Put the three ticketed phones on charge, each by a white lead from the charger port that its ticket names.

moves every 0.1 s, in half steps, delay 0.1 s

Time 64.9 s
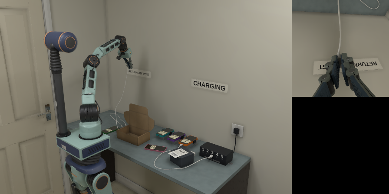C517 R468589800523578558407500537007e409569692

R492374500530494488500e487470460
R486374505533498488500e481470457
R474374508534498487500e476474454
R460374510537498487500e472478458
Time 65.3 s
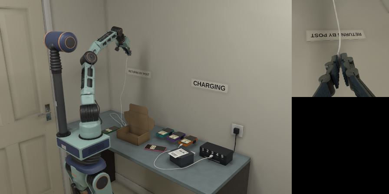C517 R465561800527560575406500534007e406563684

R449374513537498487500e467482462
R443378512537498487500
R440386510534498487500
R438400507531498490500
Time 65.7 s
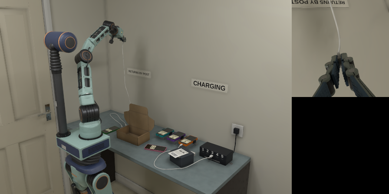C517 R454535802531536588406500533007e399560676

R435432507521498494500
R428460505513498496500
R415482506506496497500
R404494506503494500500
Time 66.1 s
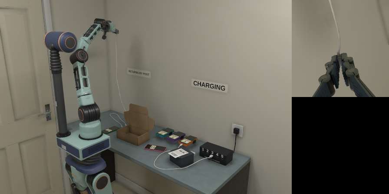C517 R441525803531525592405500532007e395559674

R395500505501492499500
R389502505500490500500e456510492
R391502501500490500500
R397502498500492500500
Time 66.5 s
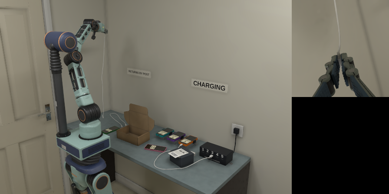C517 R415525805524524594403500525007e384561671

R414500496501494499500
R427500495503494500500
R435500495
R442500494500496500500
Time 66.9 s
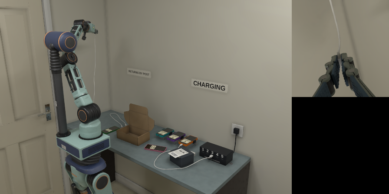C517 R400525804521523595402500522007e378562668

R444500493500494500500
R445502491501494499500
R444500490503494500500
R444500490503492500500
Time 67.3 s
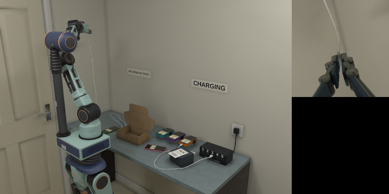C517 R386525802517522596402500518007e373564666

R466500493
hold
hold
hold
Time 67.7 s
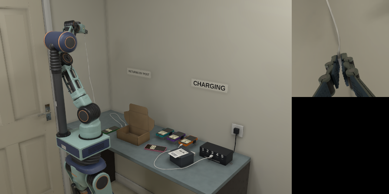C517 R382525802515521597401500515007e372563664

hold
hold
hold
hold
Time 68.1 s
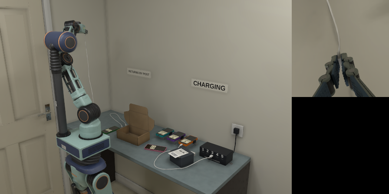C517 R382525802515521597401500515007e372563664

hold
hold
hold
hold
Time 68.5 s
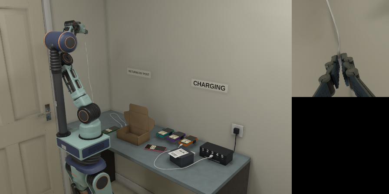C517 R382525802515521597401500515007e372563664

hold
hold
hold
B500499500
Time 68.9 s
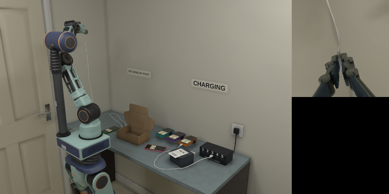C517 R382525802515521597401500515007e372563664

B499497500
B498493500
B497489500
B496485500
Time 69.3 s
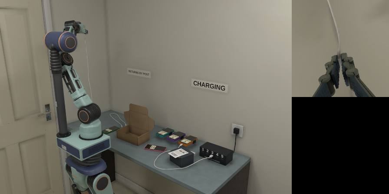C517 R383525799515521597401500515007e374564662

B496482500
B495479500
B494475500
B492472500
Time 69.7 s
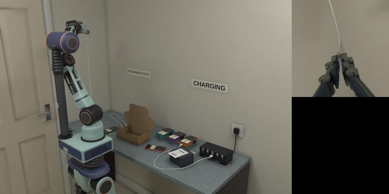C517 R388525792515521597401500515007e379564654

B492470500
B492467500
B491465500
B491463500
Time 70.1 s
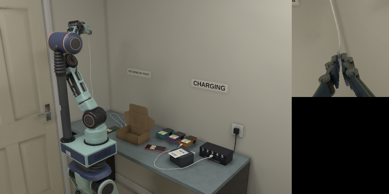C517 R396525779515521597401500515007e387564642

B491463500
B490462501
B490462501
B490462500
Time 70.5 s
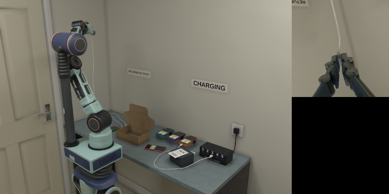C517 R404525767515521597401500515007e394563631

B490462500
B491463500
B491465500
B491466500
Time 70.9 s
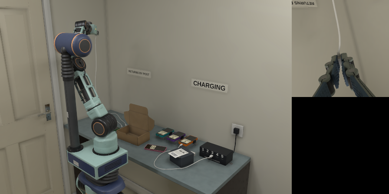C517 R413525752515521597401500515007e403563617

B492468500
B493470500
B493473500
B494477500
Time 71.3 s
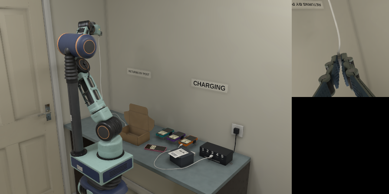C517 R422525739515521597401500515007e412563602

B495480500
B496484500
B497487500
B497491500
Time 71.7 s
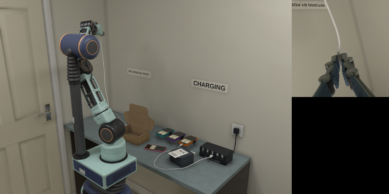C517 R426525733515521597401500515007e416563595

B498495500
hold
hold
hold
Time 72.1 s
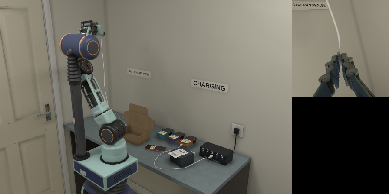C517 R426525732515521597401500515007e417563594

hold
hold
hold
hold
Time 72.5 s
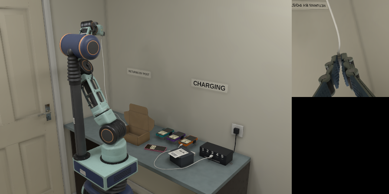C517 R426525732515521597401500515007e417563594

hold
hold
hold
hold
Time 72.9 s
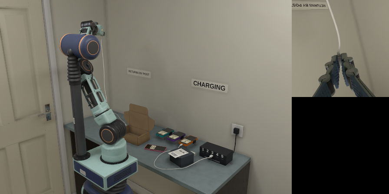C517 R426525732515521597401500515007e417563594

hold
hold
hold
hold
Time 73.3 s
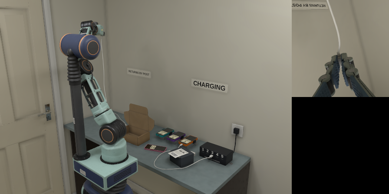C517 R426525732515521597401500515007e417563594

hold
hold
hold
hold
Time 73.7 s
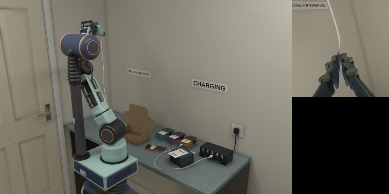C517 R426525732515521597401500515007e417563594

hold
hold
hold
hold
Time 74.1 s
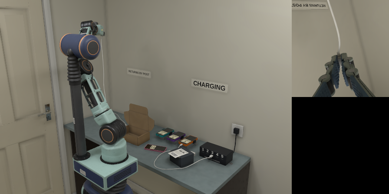C517 R426525732515521597401500515007e417563594

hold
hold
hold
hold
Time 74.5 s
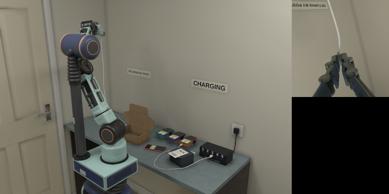C517 R426525732515521597401500515007e417563594

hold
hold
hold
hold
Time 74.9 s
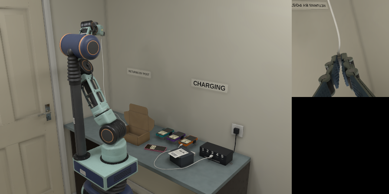C517 R426525732515521597401500515007e417563594

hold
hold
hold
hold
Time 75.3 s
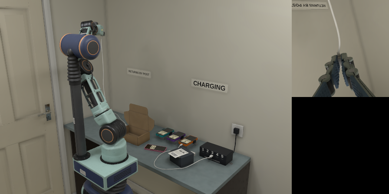C517 R426525732515521597401500515007e417563594

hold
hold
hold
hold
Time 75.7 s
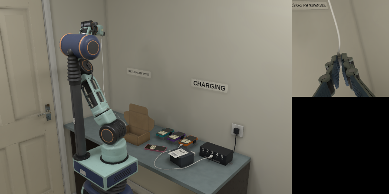C517 R426525732515521597401500515007e417563594

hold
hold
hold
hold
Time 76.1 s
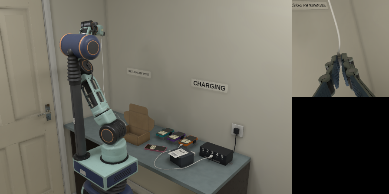C517 R426525732515521597401500515007e417563594

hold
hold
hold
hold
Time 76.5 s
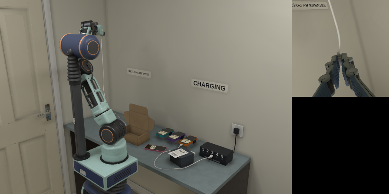C517 R426525732515521597401500515007e417563594

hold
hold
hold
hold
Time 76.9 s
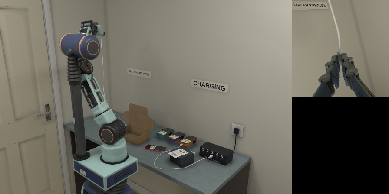C517 R426525732515521597401500515007e417563594

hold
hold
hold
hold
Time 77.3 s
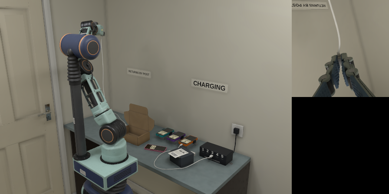C517 R426525732515521597401500515007e417563594

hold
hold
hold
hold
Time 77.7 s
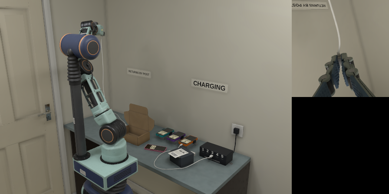C517 R426525732515521597401500515007e417563594

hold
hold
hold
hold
R515508486490502501500
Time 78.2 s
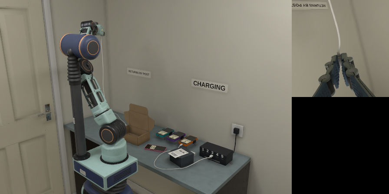C517 R426525732515521597401500515007e417563594

R530518474483502502500
R539520469481504504500
R536522469481506504500
R533524468481508504500
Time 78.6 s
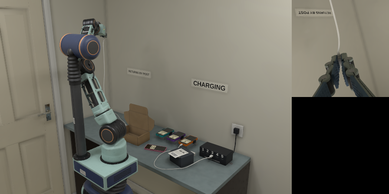C517 R433529726516532593402500517007e421561593

R535524467483508502500
R539528463480506502500
R541534462477506505500
R551548455470508506500e514496506
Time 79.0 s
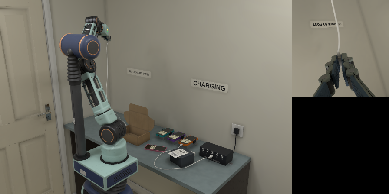C517 R440535719520545587402500522007e424559590

R560560449464510509500e517498512
R565568444460508510500e528494515
R568572441457506510500
R573576440456506511500
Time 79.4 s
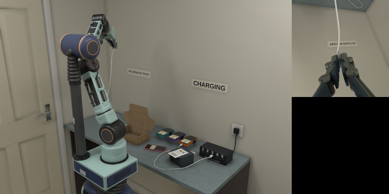C517 R453548708520567571404500527007e429558592

R571580438453506514500
R571580438453506514500
R573582437453504514500
R571582438456504514500
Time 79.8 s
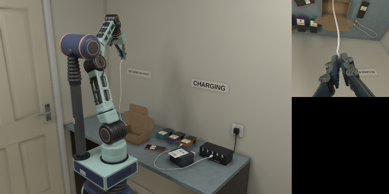C517 R466563696515587548405500531007e435557597

R571584438457504513500e524512538
R570584437463506510500e512508524
R570584437470508509500e507500504
R570586434480508508500e502490482
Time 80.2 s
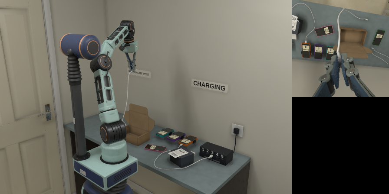C517 R483584680506599516406500534007e441558603

R570586434490510507500e500484465
R569588433496512507500
R570586434497514511500
R573588434498518516500
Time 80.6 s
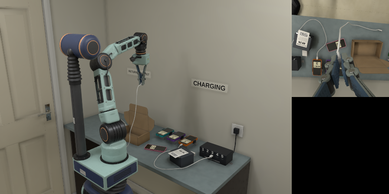C517 R498604666499600509409495541007e444555595

R574592436501520518500e534494493
R574596433506522521500e537496498
R574596433511526520500
R576598432516530517500
